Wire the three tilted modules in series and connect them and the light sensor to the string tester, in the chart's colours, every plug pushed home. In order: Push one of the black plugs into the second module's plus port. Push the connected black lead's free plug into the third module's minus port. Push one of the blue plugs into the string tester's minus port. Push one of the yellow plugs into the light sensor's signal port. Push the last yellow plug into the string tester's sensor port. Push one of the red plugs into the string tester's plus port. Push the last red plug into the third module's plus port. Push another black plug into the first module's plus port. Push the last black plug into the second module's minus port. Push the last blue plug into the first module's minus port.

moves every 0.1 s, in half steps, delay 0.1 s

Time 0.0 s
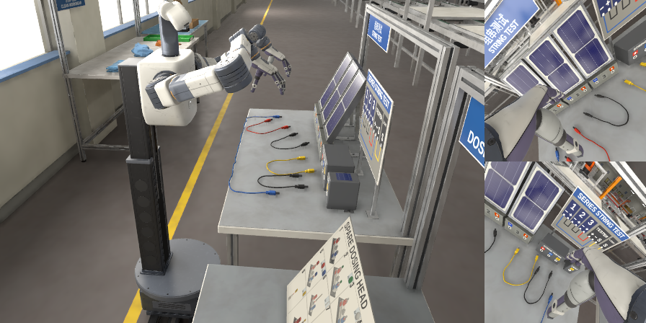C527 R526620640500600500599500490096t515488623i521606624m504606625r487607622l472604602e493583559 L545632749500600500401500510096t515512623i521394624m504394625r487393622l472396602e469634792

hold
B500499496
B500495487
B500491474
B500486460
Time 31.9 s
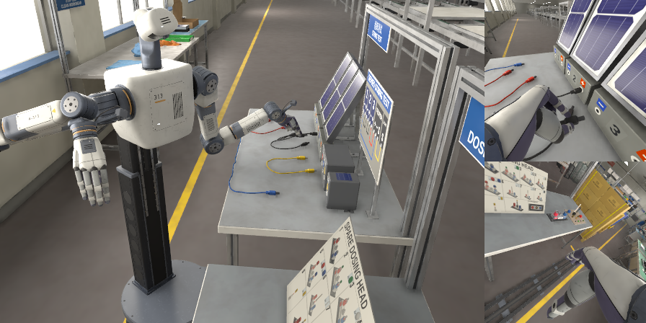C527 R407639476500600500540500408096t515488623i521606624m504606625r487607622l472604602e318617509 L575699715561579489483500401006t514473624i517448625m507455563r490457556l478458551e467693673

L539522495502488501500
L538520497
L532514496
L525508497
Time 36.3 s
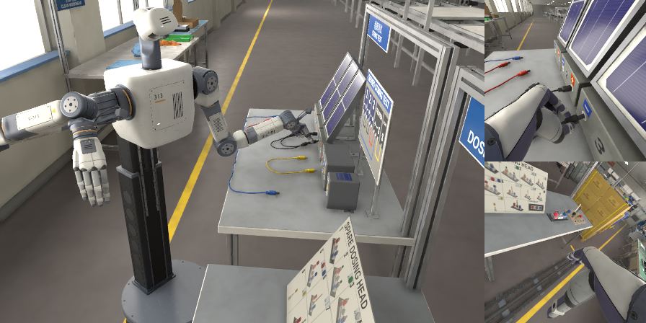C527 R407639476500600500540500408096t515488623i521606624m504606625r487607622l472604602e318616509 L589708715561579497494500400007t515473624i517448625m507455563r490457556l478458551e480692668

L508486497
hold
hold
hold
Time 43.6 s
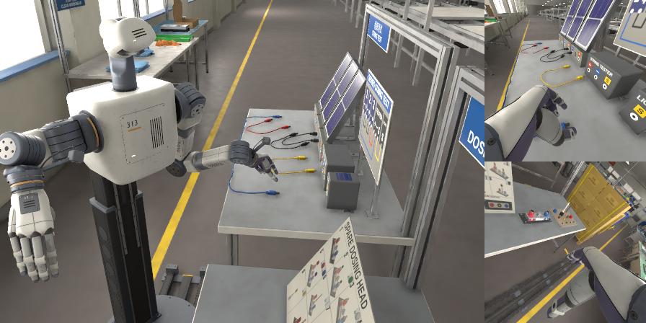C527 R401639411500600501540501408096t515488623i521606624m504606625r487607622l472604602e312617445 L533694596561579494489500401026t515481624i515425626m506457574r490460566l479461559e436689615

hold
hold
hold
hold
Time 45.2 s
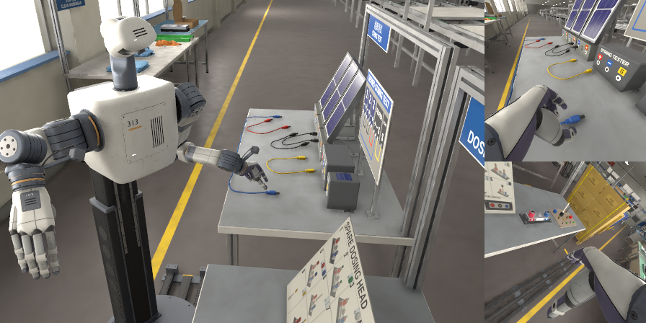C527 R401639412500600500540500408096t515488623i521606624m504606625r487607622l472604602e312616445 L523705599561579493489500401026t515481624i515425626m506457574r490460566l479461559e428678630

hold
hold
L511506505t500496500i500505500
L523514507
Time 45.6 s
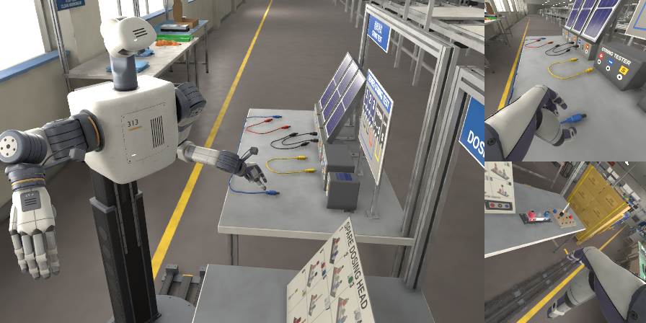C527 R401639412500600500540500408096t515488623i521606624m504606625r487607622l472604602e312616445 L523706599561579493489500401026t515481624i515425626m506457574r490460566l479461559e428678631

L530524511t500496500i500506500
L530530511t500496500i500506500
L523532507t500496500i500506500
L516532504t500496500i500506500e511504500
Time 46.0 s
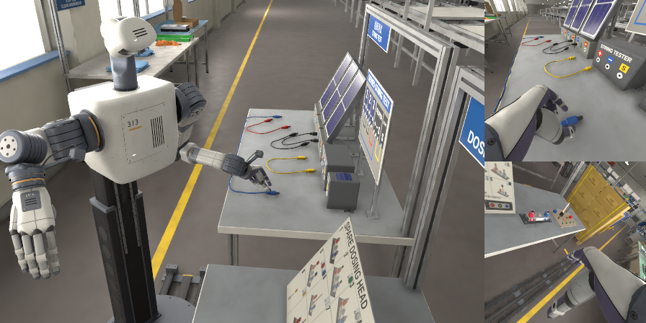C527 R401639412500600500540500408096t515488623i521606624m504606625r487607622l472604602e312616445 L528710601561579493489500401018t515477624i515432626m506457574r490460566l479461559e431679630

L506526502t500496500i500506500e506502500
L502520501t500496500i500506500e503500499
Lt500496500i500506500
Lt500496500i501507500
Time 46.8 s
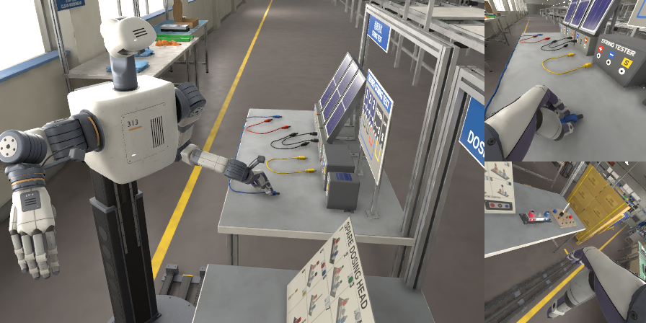C527 R401639412500600500540500408096t515488623i521606624m504606625r487607622l472604602e312616445 L529715602561579493489500401006t515471625i516443626m506457574r490460566l479461559e432680630

Lt503468486i505529484l501500497
Lm500500497r500500497l501500497
Lt504469487i506530484m500500497r500500497
Lm500500497l500500498
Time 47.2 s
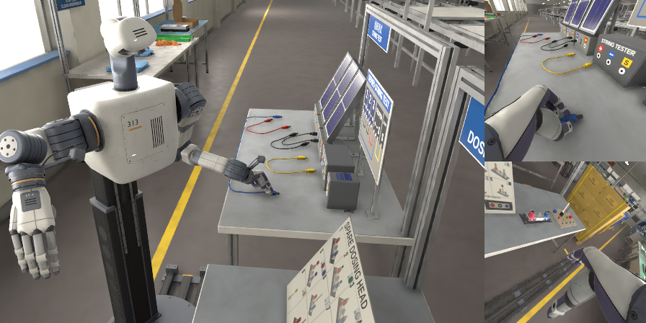C527 R401639412500600500540500408096t515488623i521606624m504606625r487607622l472604602e312616445 L529715601561579493489500401003t515468624i517444625m506457571r491460563l479461556e432680630

Lm500500497r500500497l500500498
L500494500
L497482501m500500497r499500497l500499498
L497464503
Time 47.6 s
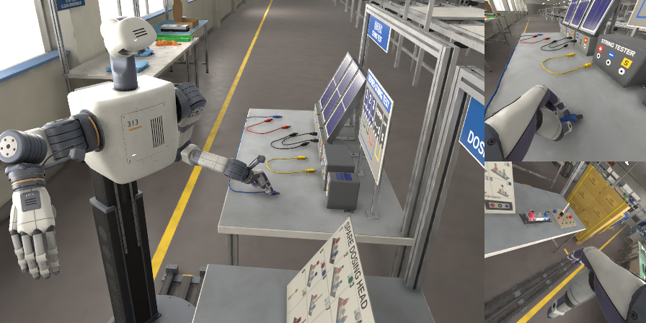C527 R401639412500600500540500408096t515488623i521606624m504606625r487607622l472604602e312616445 L529715601561579493489500401003t515468624i516444625m506456567r491460560l479461554e432680630

L497446507500498500500e507494509
L506430518t505470487i506530485m500500497r500499498l500499498e516492518
L522422535e527490524
L544430555500498500500e536488528
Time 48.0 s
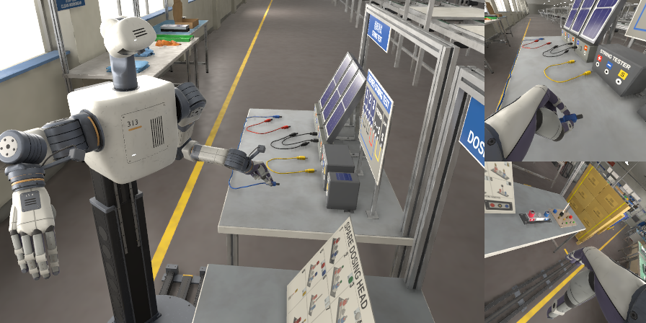C527 R401639412500600500540500408096t515488623i521606624m504606625r487607622l472604602e312616445 L530703604561579494490500400003t515468624i516444626m507456564r490460557l478459552e433679632

L562450574i506530484m500499499r500498499l500499499e541486530
L577474585500498500500e544486529
L584492590500498500500e546486526
L587502587500496500500e550488521
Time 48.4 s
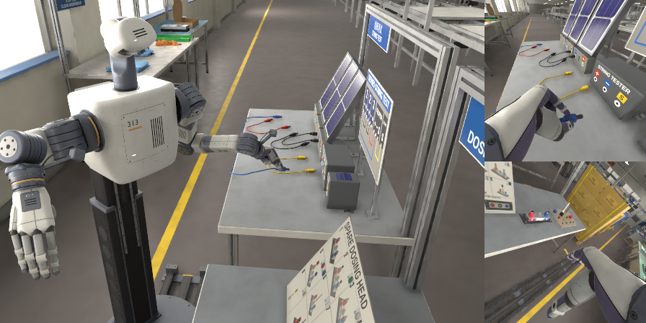C527 R401639412500600500540500408096t515488623i521606624m504606625r487607622l472604602e312617445 L542695618561579494491500400004t515468624i516444626m507455563r490458556l478458551e441676638

L589510581e556490517
L594520566e563496509
L595530547501498498500e572502500
L588536522e572506489
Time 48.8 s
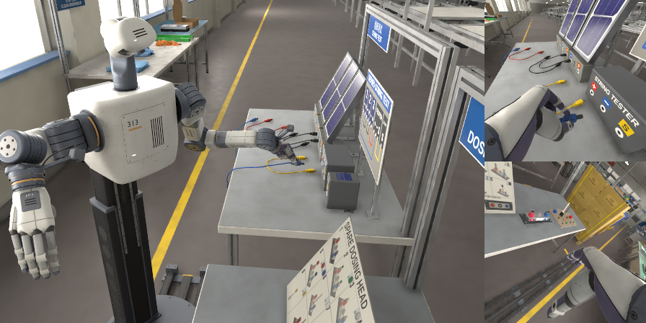C527 R401639413500600500540500408096t515488623i521606624m504606625r487607622l472604602e312617445 L560697633561579495493499400004t515468624i516444626m507455563r490458556l478458551e452674641

L574536505e565508484
L558530496e552506485
L541520496
L524508495
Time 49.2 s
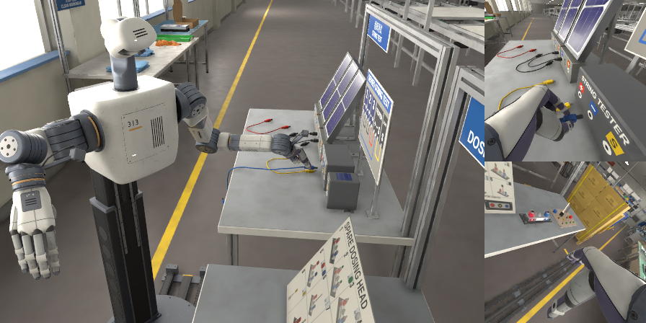C527 R401639412500600500540500408096t515488623i521606624m504606625r487607622l472604602e312617445 L574704634562579495493499400004t515468624i516444626m507455563r490458556l478458551e464675639

L510502498
L503502499
hold
hold
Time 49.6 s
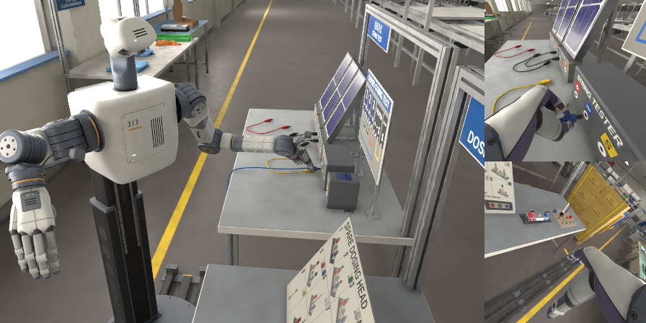C527 R401639412500600500540500408096t515488623i521606624m504606625r487607622l472604602e312617445 L576704634562579496493500400004t515468624i516444626m507455563r490458556l478458551e467676638

hold
hold
hold
Lt506470487r500499500
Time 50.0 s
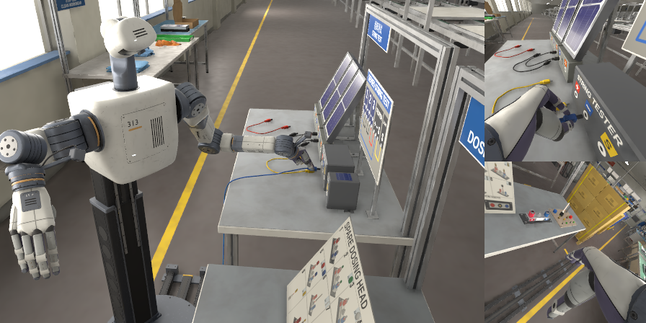C527 R401639412500600500540500408096t515488623i521606624m504606625r487607622l472604602e312617445 L576704634562579496493500400004t515468624i516444626m507455563r490458556l478458551e467676638

hold
hold
hold
L507502499500492500500
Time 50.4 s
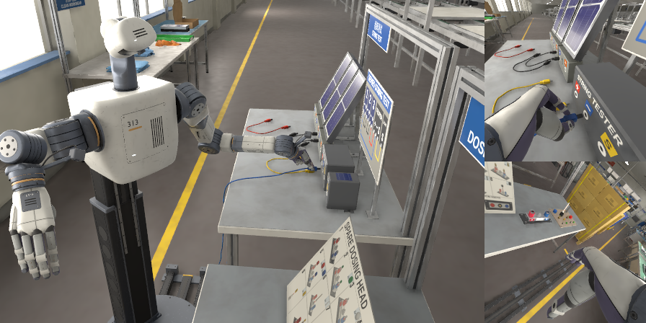C527 R401639412500600500540500408096t515488623i521606624m504606625r487607622l472604602e312617445 L576704634562579496493500400004t516468624i516444626m507455563r490457556l478458551e467676638

L512504497500488500500
L514506497500490500500
L512508503
L509508504
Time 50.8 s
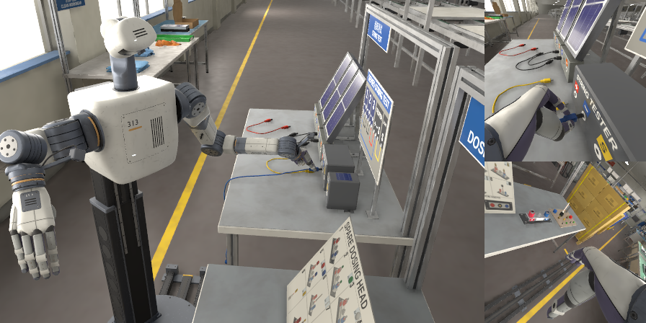C527 R401639412500600500540500408096t515488623i521606624m504606625r487607622l472604602e312617445 L578705634562579499499500400004t517468624i516444626m507455563r490457556l478458551e470677636

L507508503
L506502500
L508496497
hold
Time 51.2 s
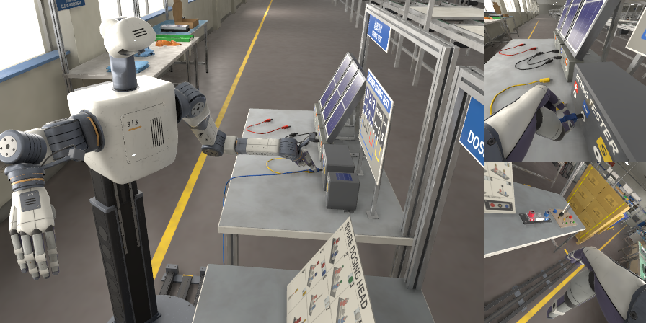C527 R401639412500600500540500408096t515488623i521606624m504606625r487607622l472604602e312617445 L579706634562579499499500400004t516468624i516444626m507455563r490457556l478458551e471677635

L508498497500500500500
hold
hold
hold
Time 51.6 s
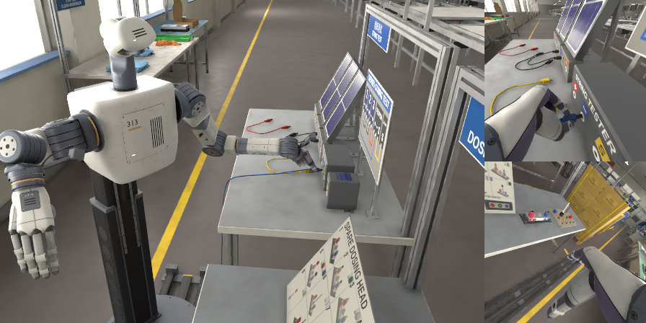C527 R401639413500600500540500408096t515488623i521606624m504606625r487607622l472604602e312617445 L579706634561579500500500400004t516468624i516444626m507455563r490457556l478458551e472677635

hold
hold
hold
hold
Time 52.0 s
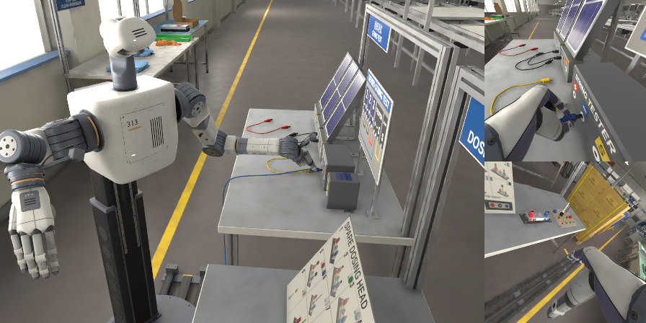C527 R401639412500600500540500408096t515488623i521606624m504606625r487607622l472604602e312617445 L579706634561579500500500400004t516468624i516444626m507455563r490457556l478458551e472677635

hold
hold
L500500500
L494500500
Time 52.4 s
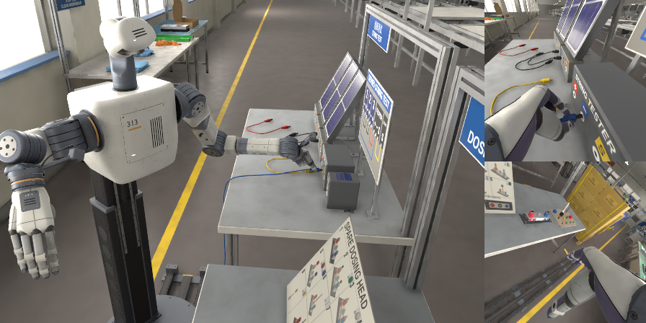C527 R401639412500600500540500408096t515488623i521606624m504606625r487607622l472604602e312617445 L579706634561579500500500400004t516468624i516444626m507455563r490457556l478458551e472677635

L485496500
L480492500e483496510
L482494501
hold
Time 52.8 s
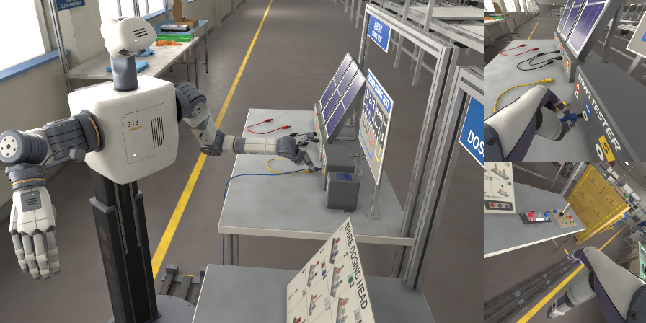C527 R401639412500600500540500408096t515488623i521606624m504606625r487607622l472604602e312617445 L577705634562579499499500400004t517468624i516444626m507455563r490457556l478458551e469677636

hold
hold
hold
Lt503470487
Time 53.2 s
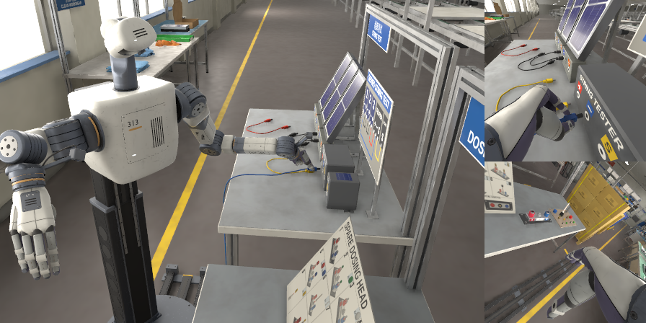C527 R401639412500600500540500408096t515488623i521606624m504606625r487607622l472604602e312617445 L576705634562579499499500400004t517468624i516444626m507455563r490457556l478458551e468677636

hold
hold
hold
hold
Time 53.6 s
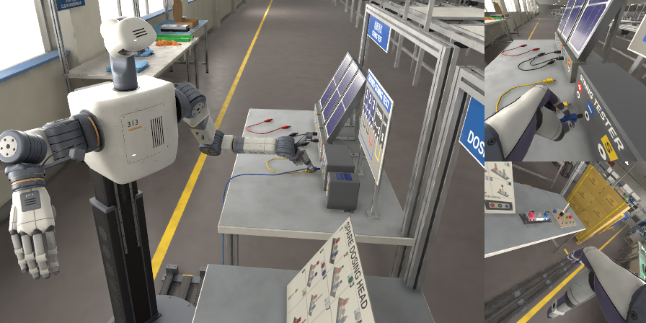C527 R401639412500600500540500408096t515488623i521606624m504606625r487607622l472604602e312617445 L576705634562579499499500400004t516468624i516444626m507455563r490457556l478458551e468677636

hold
L508498501500512500500
L516498503500522500500
L516502504500520500500
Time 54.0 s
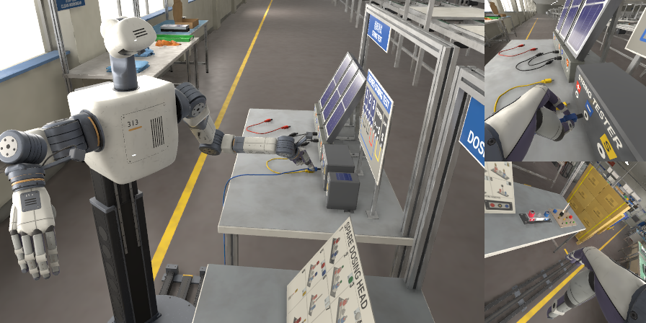C527 R401639412500600500540500408096t515488623i521606624m504606625r487607622l472604602e312617445 L577705634562579497495500400004t516468624i516444626m507455563r490457556l478458551e468676637

L512506503
L509510504
L508508501
L507504499
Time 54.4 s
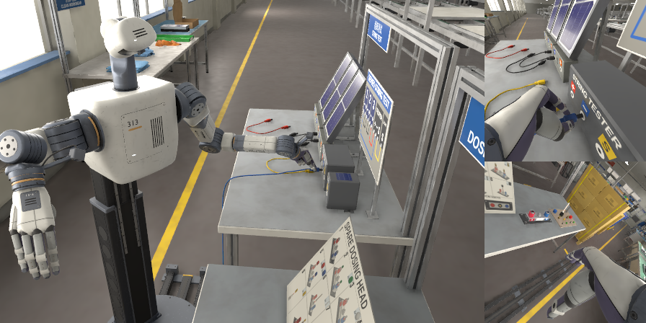C527 R401639412500600500540500408096t515488623i521606624m504606625r487607622l472604602e312617445 L579706635561579493488500401004t516468624i516444626m507455563r490457556l478458551e468675638

L508496497
hold
hold
hold
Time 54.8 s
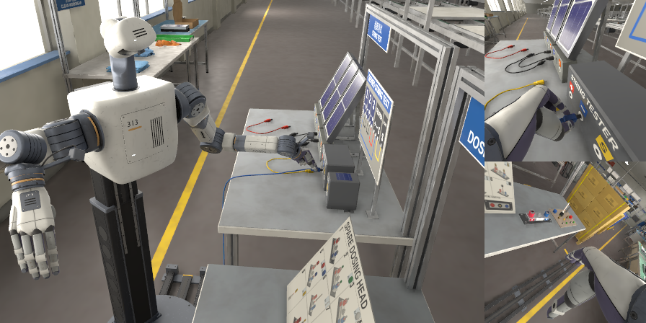C527 R401639412500600500540500408096t515488623i521606624m504606625r487607622l472604602e312617445 L580706634561579493489500401004t516468624i516444626m507455563r490457556l478458551e469675638

hold
hold
hold
hold
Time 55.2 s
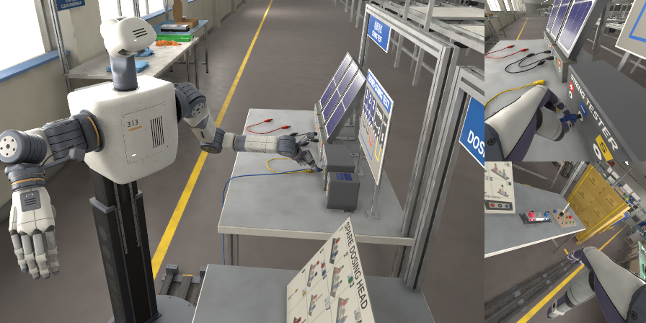C527 R401639412500600500540500408096t515488623i521606624m504606625r487607622l472604602e312617445 L580706634561579493489500401004t516468624i516444626m507455563r490457556l478458551e469675638

hold
hold
hold
hold
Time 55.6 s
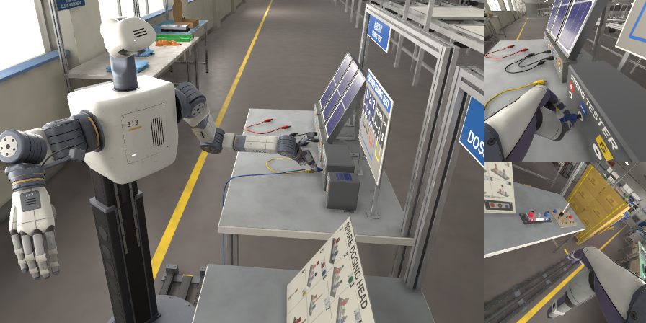C527 R401639412500600500540500408096t515488623i521606624m504606625r487607622l472604602e312617445 L580706634561579493489500401004t516468624i516444626m507455563r490457556l478458551e469675638

L507502494
L513502490i506531483e515496500
L518502488
L520502489
